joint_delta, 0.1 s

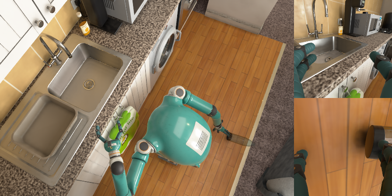R joints -19 10 -6 50 -150 6 -26, -342 -331 62, -38 -4 -92, -92 -5 38, 126, tips 0 -75 146, 12 71 148, -12 74 147. L joints 144 131 -20 113 -35 57 -82, 362 253 1058, 67 -74 0, -74 -67 0, 99, tips 0 59 146, 12 -58 146, -12 -58 147. Torso joints 15. Camera -32 446 2315, 20 -32 -93, -89 -45 -4

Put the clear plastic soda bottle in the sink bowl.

R485499506538497498496499t500500500i500495502m500493502 L500500500500500500500501t500500500i500500500m500500500
